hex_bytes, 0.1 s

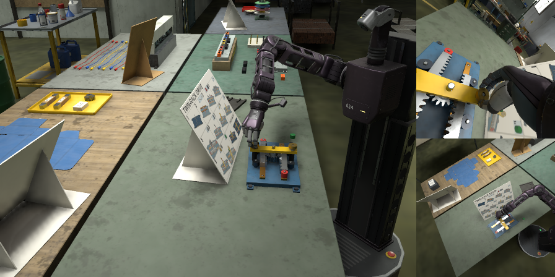R 156 652 1210, 1 100 0, -48 0 -88, 20, tips 7 23 103, 21 54 105, 5 56 105, -8 35 48, -18 35 44. Base. Camera 739, -1 46 89, 100 2 0

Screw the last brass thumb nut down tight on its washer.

8008008007FE800815EF580E8027FF8008008007FF7F47F5800800800800800800800800800
